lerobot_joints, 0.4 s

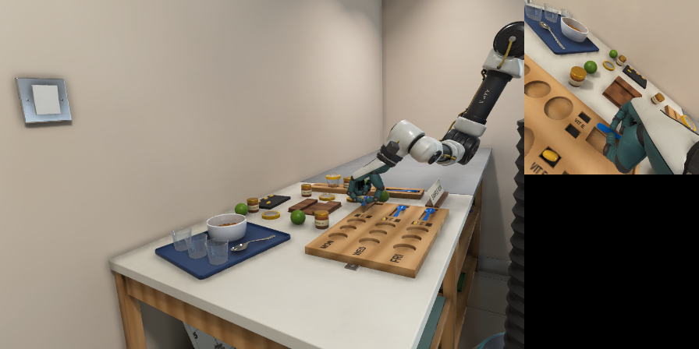R joints 3 23 100 -11 -86 75, 417 -448 33, 8 2 -100, 32 -95 1, 0, tips 18 36 106, 19 55 107, 6 44 69, -10 41 61, -21 40 55. Torso joints 392. Base. Camera 1246 34 316, -66 -73 -18, -73 68 -7
{"j1.pos": 2.8, "j2.pos": 23.3, "j3.pos": 99.6, "j4.pos": -11.4, "j5.pos": -86.2, "j6.pos": 74.7, "grip.pos": 0, "thumb_x.pos": 17.5, "thumb_y.pos": 35.6, "thumb_z.pos": 105.9, "index_x.pos": 18.7, "index_y.pos": 55.3, "index_z.pos": 107.2, "middle_x.pos": 6.2, "middle_y.pos": 43.6, "middle_z.pos": 68.6, "ring_x.pos": -9.6, "ring_y.pos": 41.1, "ring_z.pos": 61.1, "little_x.pos": -21.0, "little_y.pos": 40.4, "little_z.pos": 55.3, "t1.pos": 392.2, "forward.pos": 0.0, "left.pos": 0.0, "turn_left.pos": 0.0}

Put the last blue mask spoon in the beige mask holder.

{"j1.pos": 4.2, "j2.pos": 18.8, "j3.pos": 98.0, "j4.pos": -17.1, "j5.pos": -90.5, "j6.pos": 80.8, "grip.pos": 0, "thumb_x.pos": 17.6, "thumb_y.pos": 37.1, "thumb_z.pos": 105.1, "index_x.pos": 18.9, "index_y.pos": 53.9, "index_z.pos": 106.6, "middle_x.pos": 6.1, "middle_y.pos": 43.6, "middle_z.pos": 68.5, "ring_x.pos": -9.7, "ring_y.pos": 41.1, "ring_z.pos": 61.3, "little_x.pos": -20.6, "little_y.pos": 40.3, "little_z.pos": 55.2, "t1.pos": 392.2, "forward.pos": -0.1, "left.pos": 0.0, "turn_left.pos": 0.0}
